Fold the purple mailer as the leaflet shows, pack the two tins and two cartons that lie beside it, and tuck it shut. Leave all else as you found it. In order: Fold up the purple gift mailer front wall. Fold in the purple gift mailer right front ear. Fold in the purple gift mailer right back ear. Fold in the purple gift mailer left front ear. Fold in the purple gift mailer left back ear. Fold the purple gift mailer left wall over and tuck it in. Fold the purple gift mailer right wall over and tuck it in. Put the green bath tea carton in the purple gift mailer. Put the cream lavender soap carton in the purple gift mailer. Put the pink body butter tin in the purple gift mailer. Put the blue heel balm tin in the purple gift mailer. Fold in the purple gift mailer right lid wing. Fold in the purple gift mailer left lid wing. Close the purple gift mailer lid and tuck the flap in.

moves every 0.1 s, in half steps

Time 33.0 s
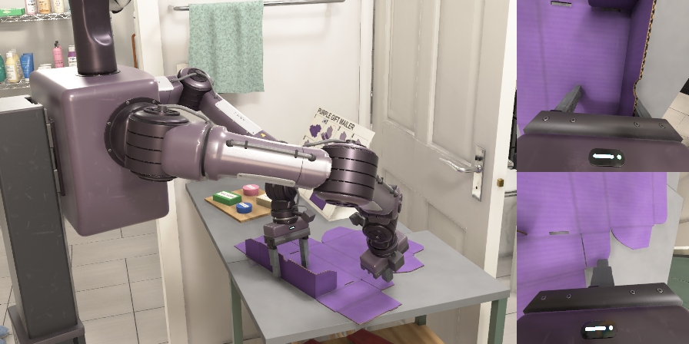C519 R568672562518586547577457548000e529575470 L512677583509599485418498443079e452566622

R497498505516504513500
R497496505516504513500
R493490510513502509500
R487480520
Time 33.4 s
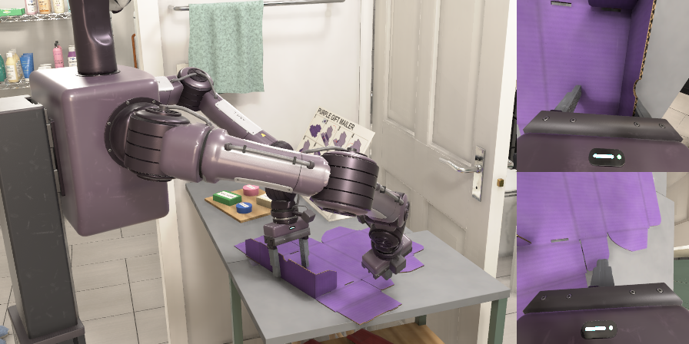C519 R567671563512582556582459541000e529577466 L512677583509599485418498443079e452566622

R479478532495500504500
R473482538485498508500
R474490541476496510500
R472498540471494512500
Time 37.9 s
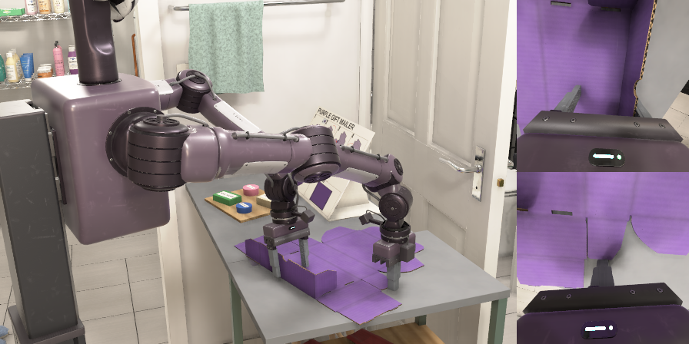C519 R571678559501600499571500570000e520579512 L512677582509599486418499443080e451568624

Re511510488 Le499526502
R494504508e510512490 Le499526502
Re508514489 Le499526502
Re507514490 L490520497e500526500
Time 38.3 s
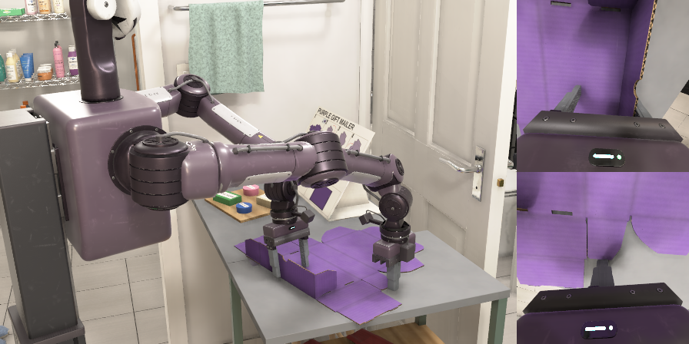C519 R571678559501600499571500570000e523581509 L512677582509599486418499443080e450571625

Le499522502
R494506508e501508498 Le503522499
Re498508499
hold
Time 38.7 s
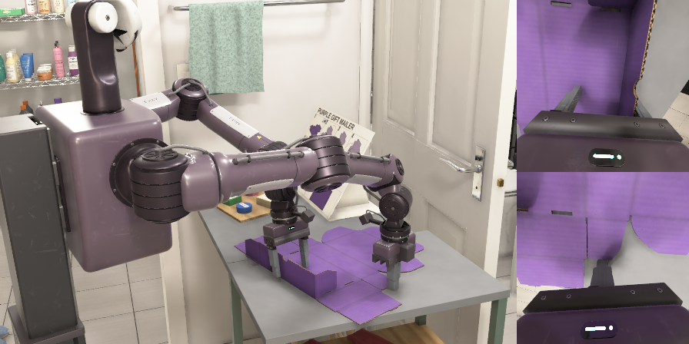C519 R571678559501600499571500570000e523582508 L512677582509598485418499443080e449573626

hold
hold
R493506505505498496500 L490522497
R492502507510498490500 L490524497
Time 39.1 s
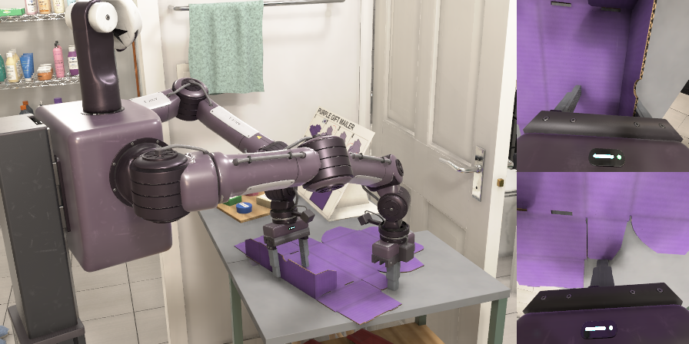C519 R571678559504600501571497571000e524582506 L512677583509598485418499443080e449573626

R492500507512498486500
R493498510512498486500
R493496510514498487500
R492492511514498487500
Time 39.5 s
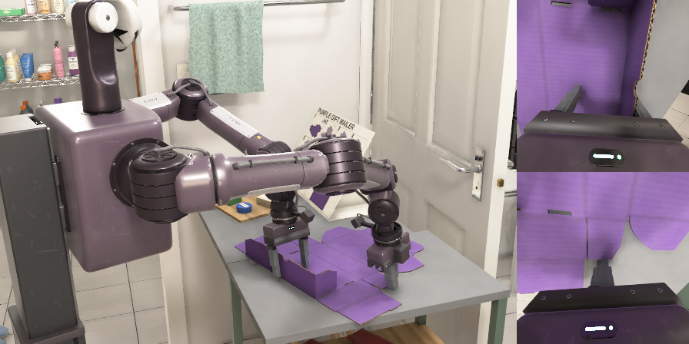C519 R571677559516598509569482570000e529579494 L512677583510598486418500443080e449573626

R490492510513498489500
R490494510514498487500
R489494512520500483500 L490524497
R488490514527502483500
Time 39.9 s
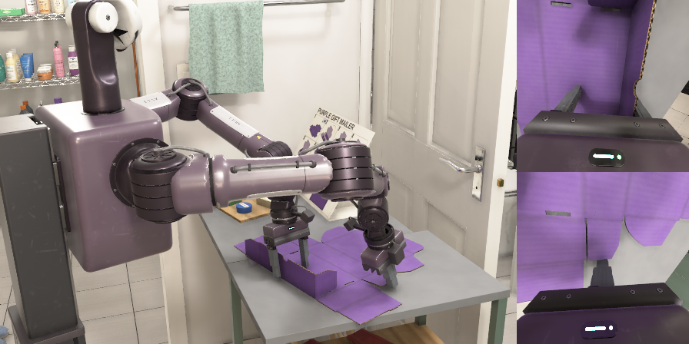C519 R571675559529594520567465566000e531578484 L512677583510599486418500443080e449573626

R488490514528502494500
R488494514523502508500
R487498516521502511500
R487498516520502513500
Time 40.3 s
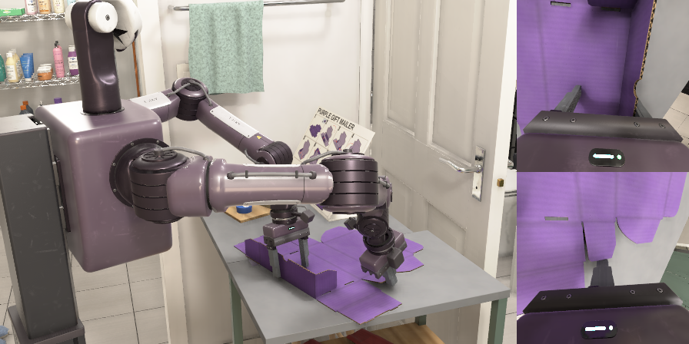C519 R571674560528590534570457557000e531579473 L512677583510599486418500443080e449573626

R487496516519502515500
R485498515518500514500
R485498515518500514500
R488498514519502515500
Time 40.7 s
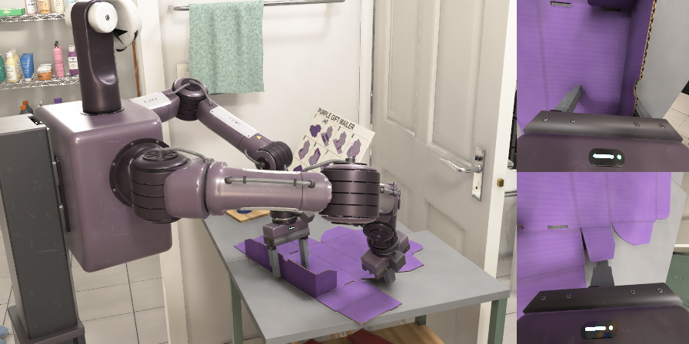C519 R569673561521587544576457549000e530582467 L512677583510599486418500443080e449573626

R488498514518502514500
R489498512518502514500
R492496511518502514500
R493494510514502512500
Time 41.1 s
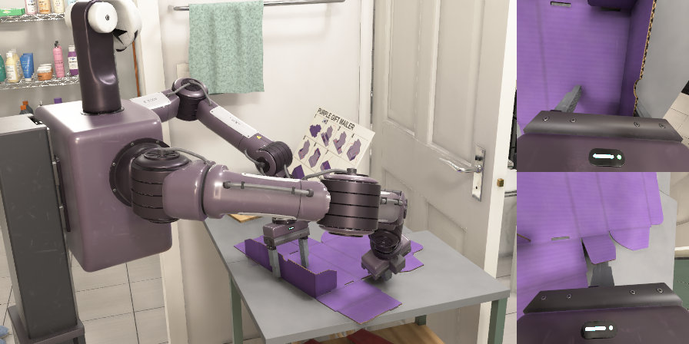C519 R568672563513583555581459542000e530584463 L512677583510599486418500443080e449573626

R489486517508502506500
R483478527503500504500
R478478538491498504500e507476542
R474484541480496508500e509474568
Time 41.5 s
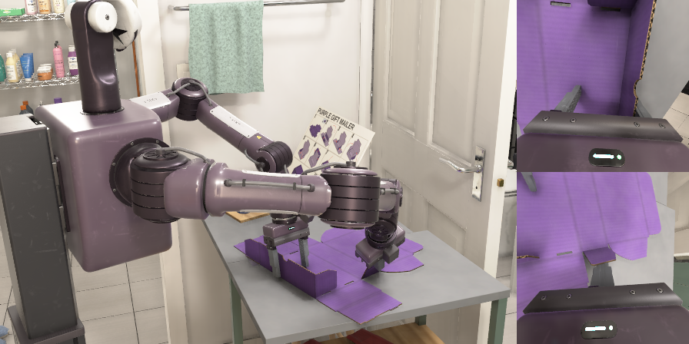C519 R563667569509585553582464544000e530583466 L512677583510599486418500443080e449573626

R474492541474496511500e504476586
R473502538470496514500
R472510540471494512500
R472520540474494511500
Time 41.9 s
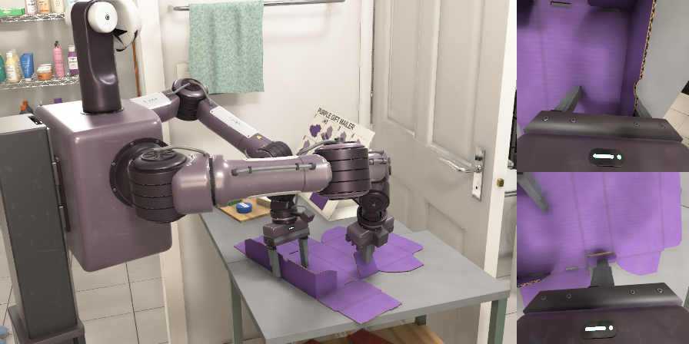C519 R557668578499594534583482553000e530579487 L512677583510599486418500443080e449573626

R477528535474496511500
R481534528474496511500
R485534519477496508500
R491530513486498506500
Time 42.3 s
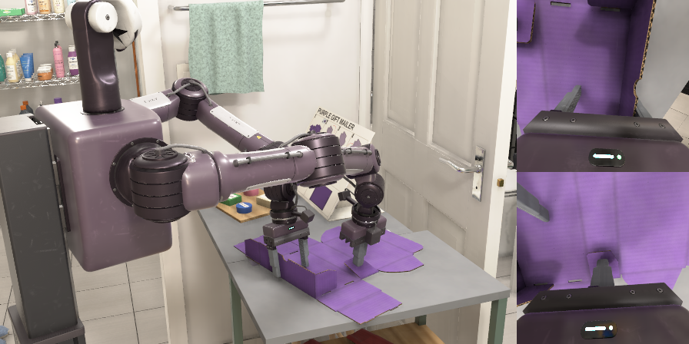C519 R554674584491598516582498557000e522581511 L512677583510598486418500443080e449573626

R497518505492500502500
R500508500497500501500
hold
hold
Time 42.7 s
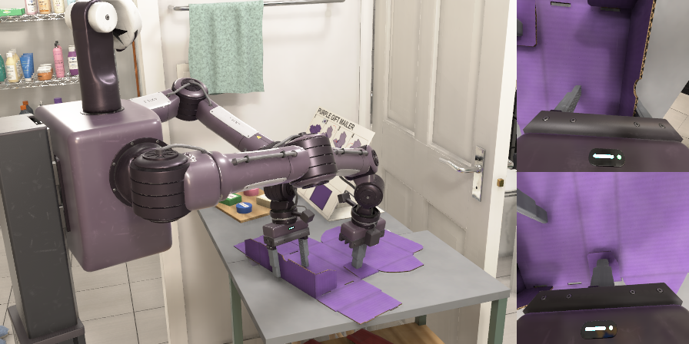C519 R553676584490599514582500557000e519583516 L512677583510598486418500443080e449573626

hold
hold
R505492496500498500540
R512480490500496500540
R514476487500498500540
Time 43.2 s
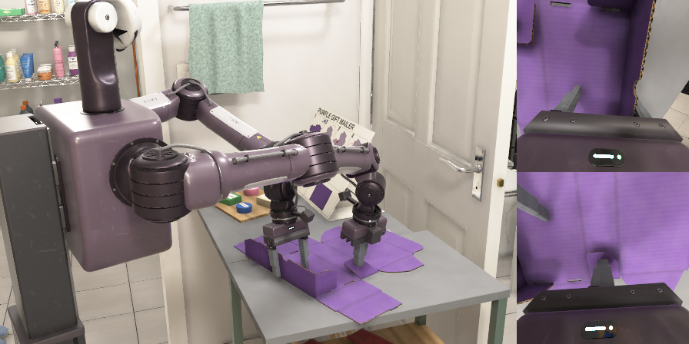C519 R554673583490598514581500559000e519582515 L512677583510598486418500443080e449573626

R514478482500500500540
R516484479500500500540
R517490477500500500540
R518496475500500500540
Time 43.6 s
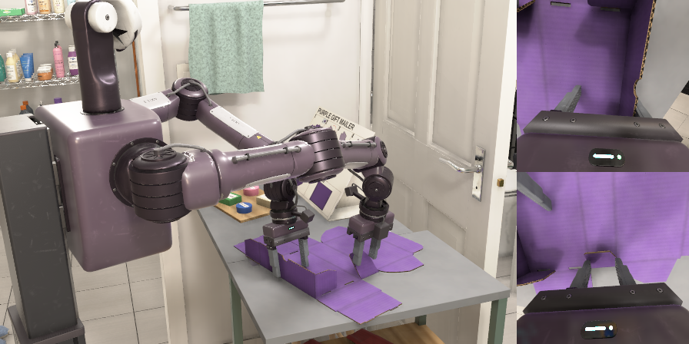C519 R558669579490599514581500559052e522579511 L512677583510598486418500443080e449573626

R519502474500500500534
R517508477
R512512482498500499500
R499514488493500496500
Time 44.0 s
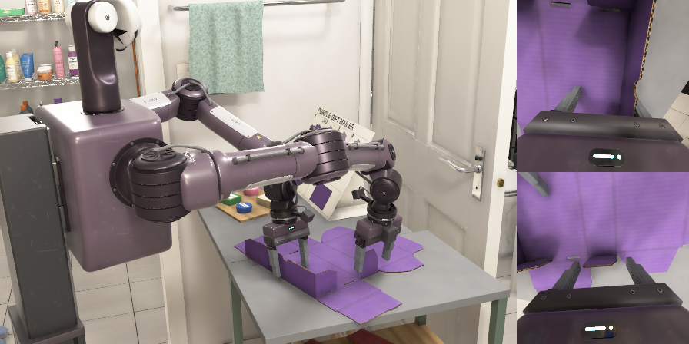C519 R561670574490599514581500559086e523579508 L512677583510598486418500443080e449573626

R488514493487500491500
R480508496482500486500
R478500495482500486500
R480488491489500492500
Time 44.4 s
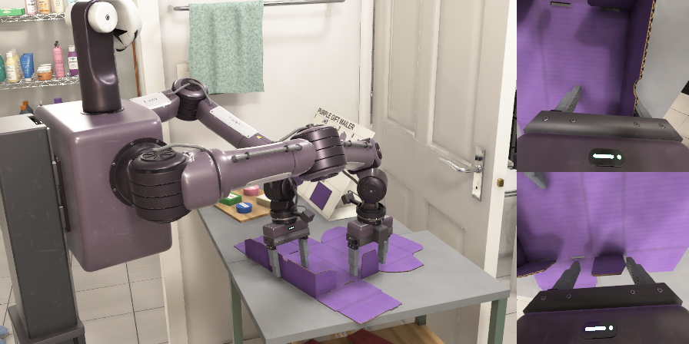C519 R558671573499600502581500559086e522577511 L512677583510598486418500443080e449573626

R483476489495500497500
R480474483496500503500
R472476481497500505500
R469480477496500507500
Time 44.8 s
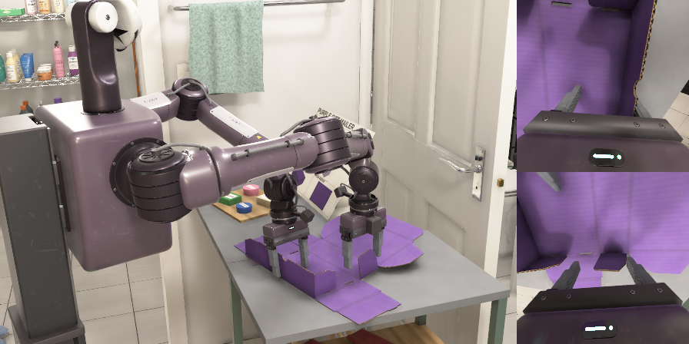C519 R554665570501600500581500558088e524573507 L512677583510598485418500443079e449573626

R467484476495500509500
R464490474e506480480
R463496471494500506500e505480482
R463502471e504480480
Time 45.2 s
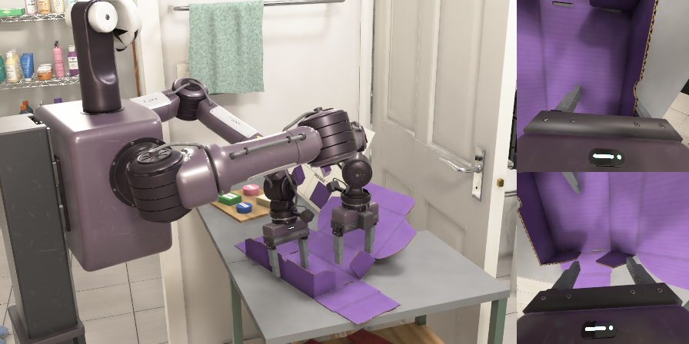C519 R548660566499600498581502558087e526568501 L512677583510598485418500443079e449573626

R463508471e506488476
R463516471e507500479
R467520473497500505478
R476522481499500502500
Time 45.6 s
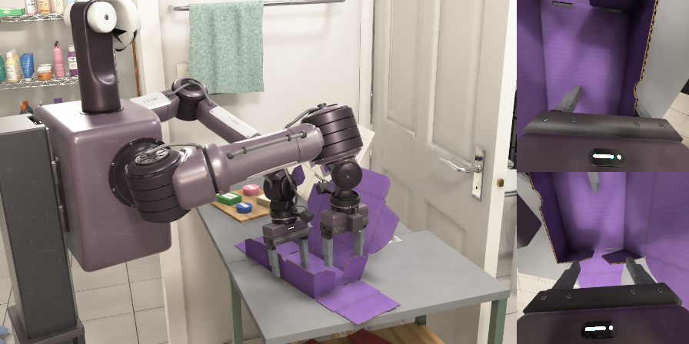C519 R541660561499600499581501558086e527565495 L512677583510598485418500443080e449573626

R487522486503500499500
R491522491
R496524495498500504500
R497530496
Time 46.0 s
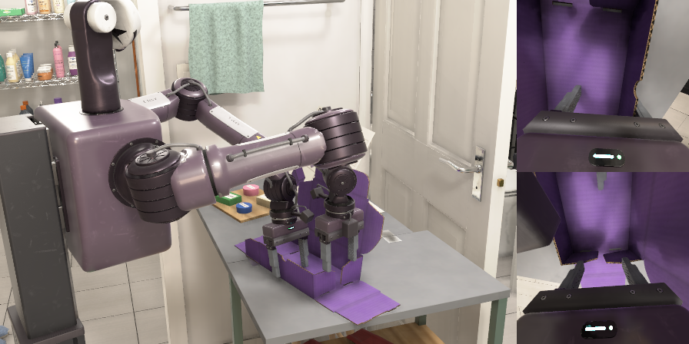C519 R539662560501600501581498558065e528566492 L512677583510598485418500443080e449573626

R499532497
R501534498
hold
hold
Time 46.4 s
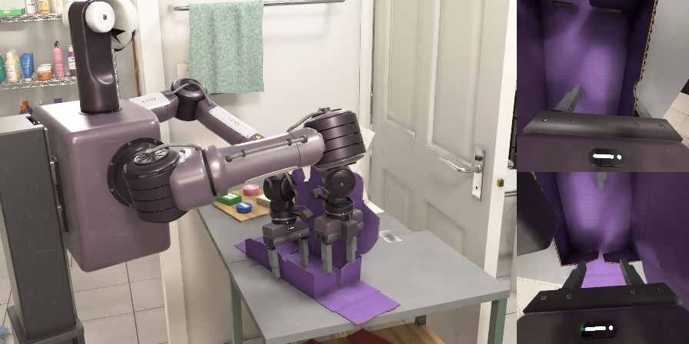C519 R539662560502600501581498558063e528566492 L512677583510598486418500443080e449573625

L496478498495490509500
L497434501494478508460
L497406510495470504460e468454522
L478410520497466505460e460452524
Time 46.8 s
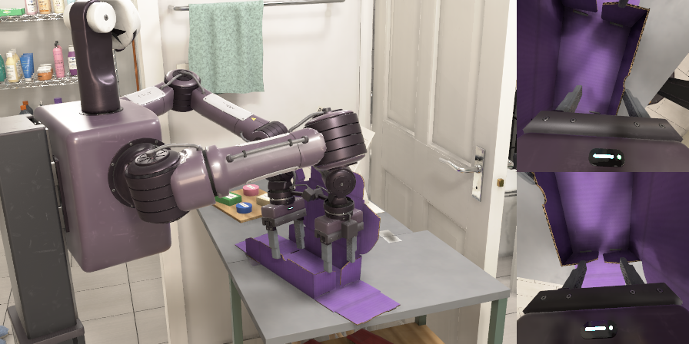C519 R539662560502600502581498558062e528566491 L510662584509598485429496429069e445568628

L450440535498466504460
L422472545498466504460
L408494546498466504460
L406508541498468504460
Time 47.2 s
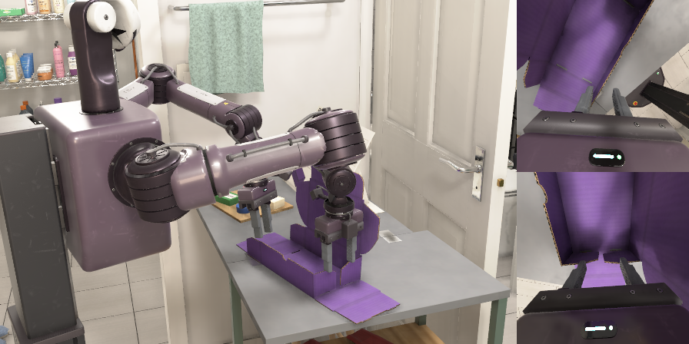C519 R539662560502600501581498558063e528566492 L493655593512598486450494413029e428564638

L413526535499470502500e414512534
L429542532499472502500
L461556522499484502500
L492562514
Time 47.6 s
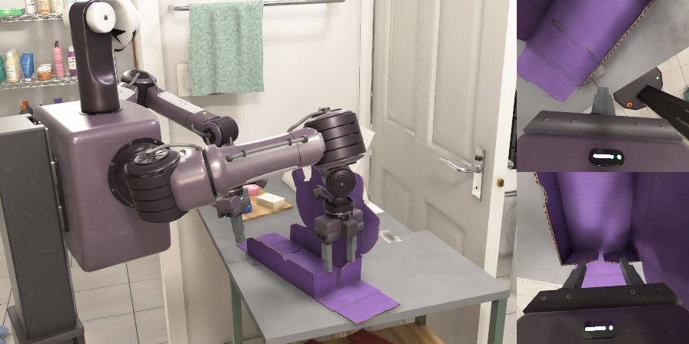C519 R539662560502600501581498558063e528567492 L480665599513598488465493407000e413569644

L519542524498498499500
L537518533496494495500
L548506533494492494500
L556504523492490494500
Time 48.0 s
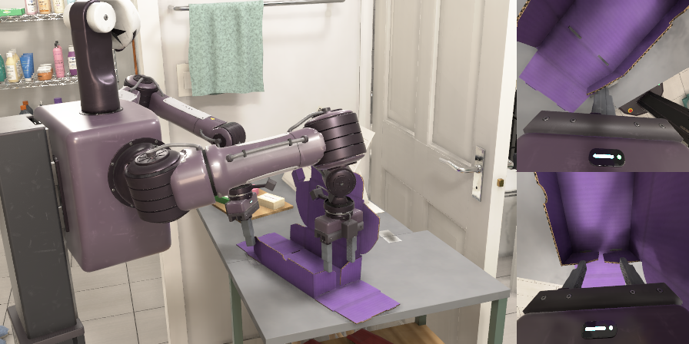C519 R539662560502600501581498558063e528566492 L488668605517597485469490405000e414572644

L562504508490488493500e517504498
L562504494490486490500e521506495
L556502475490486490500e521512495
L547502459490486490500e518514496
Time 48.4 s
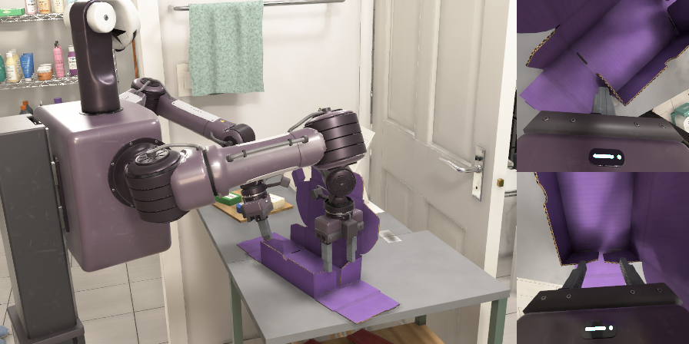C519 R539662560502600501581498558062e528566492 L500669602525594479478484404000e419574643

L532502449490488490500
L518502449491488491500
L507502456493490492500
L501504464492492494500
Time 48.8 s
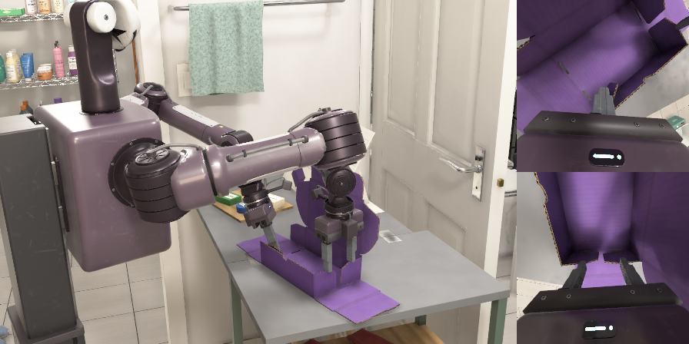C519 R539662560502600501581498558063e528566492 L503668592533591475485479403000e421577643

L499504481
L499504493498498499500
hold
hold
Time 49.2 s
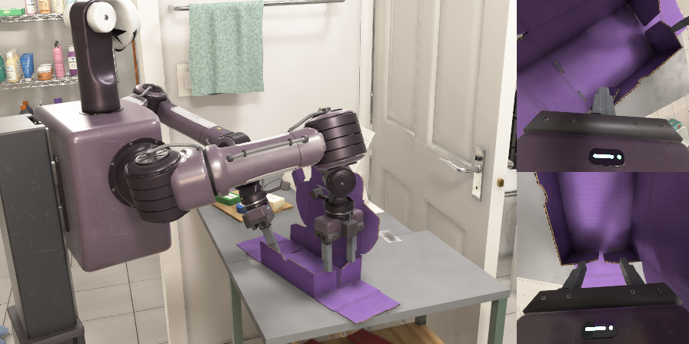C519 R539662560501600501581498558063e528566492 L503668591535590475487478403000e420578643

L506486523504502493500
L511468551506504485500
L508456570507502479500
L505456580509500475500e423486513
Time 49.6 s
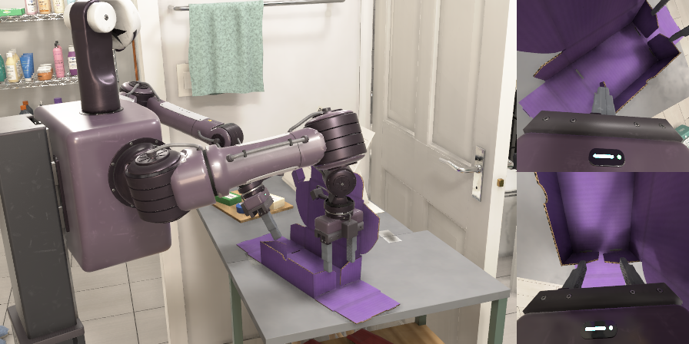C519 R539662560501600501581498558063e528566492 L504660602546586478483484403000e411577645

L504474590510500473500e423494509
L507494597509500471500
L512514597509500471500
L520524594511500472500
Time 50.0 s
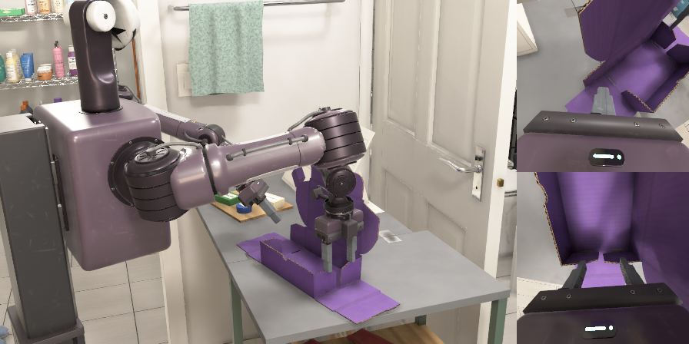C519 R539662560501600501581498558063e528566492 L506659623563576484480495402000e395578647

L534538577507500479500
L544552557504500488500
L548554533503498495500
L542546511501498498500e551514498
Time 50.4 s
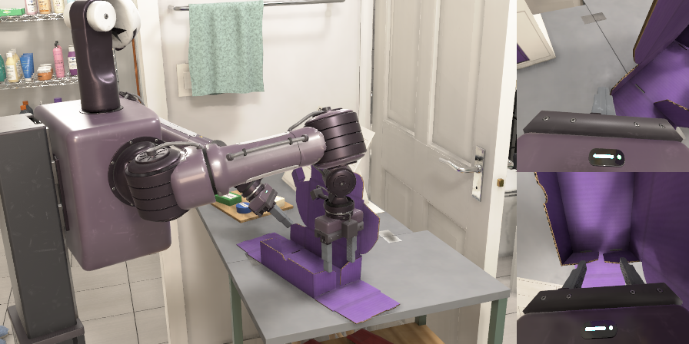C519 R539662560501600501581498558063e528566492 L515669634570570486481500402000e400584646

L522522480
L500500457
L485494447
L484496437
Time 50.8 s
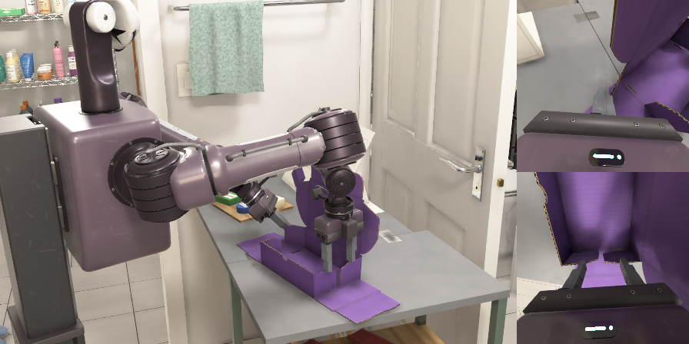C519 R539662560502600501581498558063e528566492 L514669626570570487481500402000e401584646

L482500440503500504500
L483502443505498507500
L493504444508496511500
L507504445508496515500
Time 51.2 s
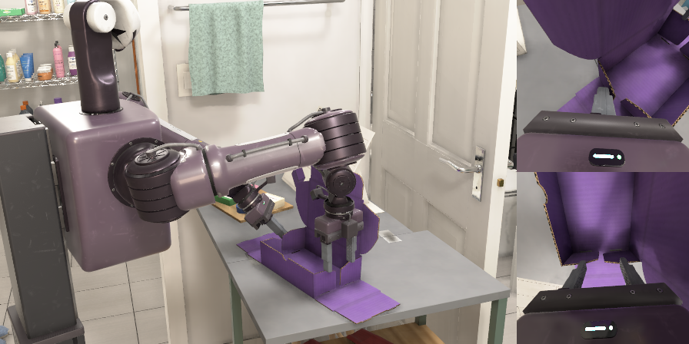C519 R539662560501600501581498558062e528566492 L511669614566575491483504402000e402584646

L525502450509494516500e572486493
L536504458511494517500
L541504470511494517500
L543504478509494516500
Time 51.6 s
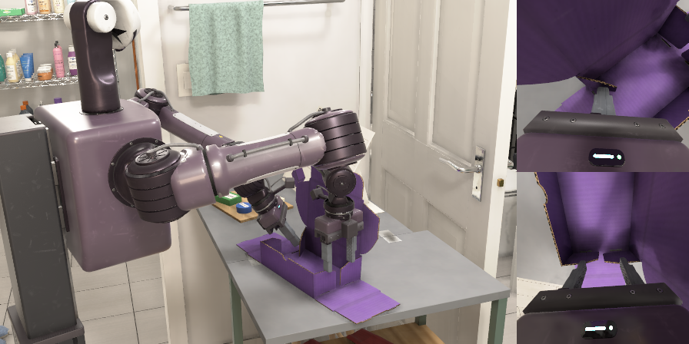C519 R539662560501600501581498558063e528566492 L519669606556583501487510401000e420582643

L541502488509496514500
L532502495508496511500
L519502499
L507502499
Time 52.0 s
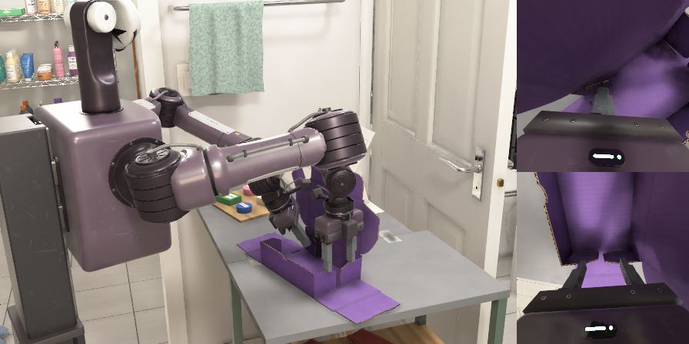C519 R539662560501600501581498558063e528566492 L524669604550586505488513402000e431581638

hold
hold
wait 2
L505506503
hold
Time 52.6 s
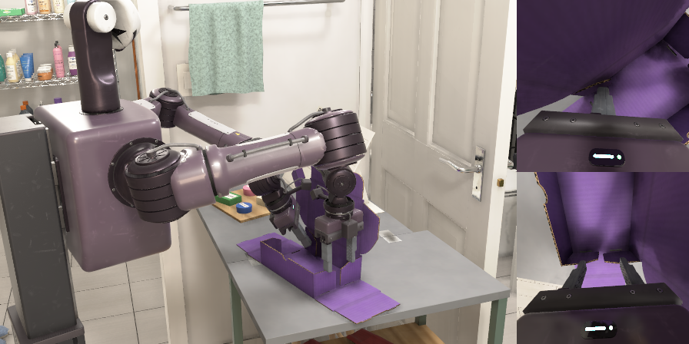C519 R539662560501600501581498558063e528566492 L525669605551586505488513402000e431581638

hold
hold
L481484506498494508500
L462462512494486515500e492466507
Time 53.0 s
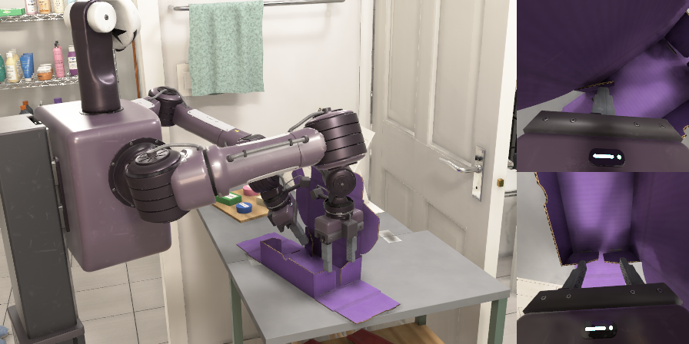C519 R539662560501600501581498558063e528566492 L522667606547588506491511401000e431580639

L451450524491478520500e485462508
L445452536491474525500e477466508
L446472555490474527500
L452496574489472526500
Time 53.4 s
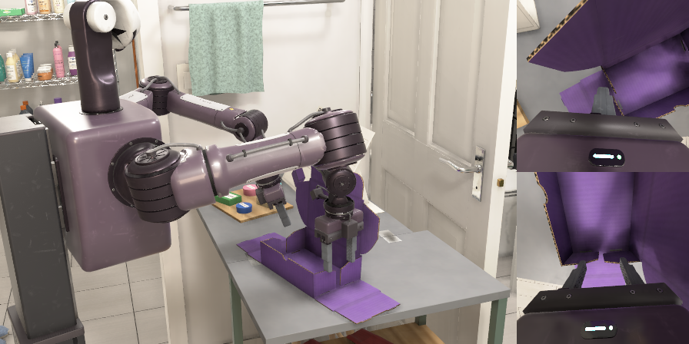C519 R539662560501600501581498558063e528566492 L510658616530595507509504400000e426573641

L453514584490472524500
L457520586491474525500
L457520586490474527500e500498500
L458524584491474525500e503498499
